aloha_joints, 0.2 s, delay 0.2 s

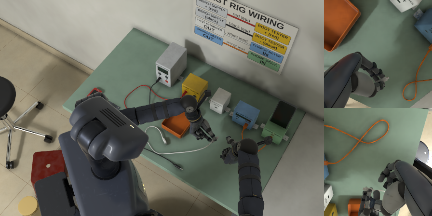R joints 65 9 -90 69 -96 61 -32, 527 116 148, -3 86 -51, -7 -51 -86, 11, tips 18 29 106, 17 66 107, 6 43 74, -10 41 66, -21 39 60. L joints 6 22 -11 97 41 -80 124, 503 186 91, 38 -80 -47, 11 -47 88, 2, tips 15 -37 124, 23 -54 126, 6 -54 125, -10 -42 56, -22 -42 51. Torso joints 869. Base. Camera 72 -418 1569, 17 48 -86, 93 -38 -3
[0.107, 0.388, -0.184, 1.692, 0.710, -1.398, 2.156, 0.02, 0.015, -0.037, 0.124, 0.023, -0.054, 0.126, 0.006, -0.054, 0.125, -0.010, -0.042, 0.056, -0.022, -0.042, 0.051, 1.140, 0.157, -1.574, 1.207, -1.680, 1.056, -0.553, 0.11, 0.018, 0.029, 0.106, 0.017, 0.066, 0.107, 0.006, 0.043, 0.074, -0.010, 0.041, 0.066, -0.021, 0.039, 0.060, 0.869, 0.000, 0.000, 0.000]

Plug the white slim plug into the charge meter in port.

[0.109, 0.315, -0.085, 1.562, 0.785, -1.212, 2.195, 0.00, 0.016, -0.051, 0.119, 0.022, -0.045, 0.123, 0.005, -0.048, 0.122, -0.011, -0.043, 0.056, -0.021, -0.041, 0.052, 1.139, 0.157, -1.574, 1.206, -1.680, 1.056, -0.554, 0.11, 0.018, 0.028, 0.107, 0.017, 0.066, 0.107, 0.006, 0.043, 0.074, -0.010, 0.041, 0.065, -0.021, 0.039, 0.059, 0.869, 0.000, 0.000, 0.000]
